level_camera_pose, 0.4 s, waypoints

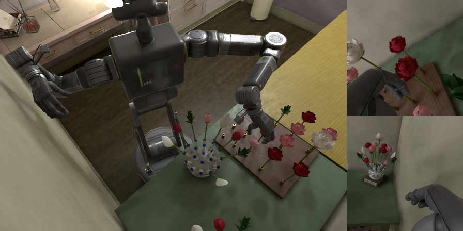R -441 672 513, 51 86 -8, 27 -25 -93, 96, tips 15 -12 123, 21 106 124, 4 106 125, -13 107 122, -28 104 102. L 332 853 451, 0 100 0, -81 -1 58, 52, tips 15 -13 125, 23 -80 125, 6 -80 125, -10 -41 66, -21 -39 60. Base. Camera 1092, -3 83 55, 100 3 0
R390668378551586492527475407096t500500500i500500500m500500500r500500500l500500500 L583713363500600500419499558052t500500500i500500500m500500500r500500500l500500500 B500500500

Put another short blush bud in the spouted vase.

R390668378550586492527475407096 L584714363500600500419500558052m500499500r500500499l501500499
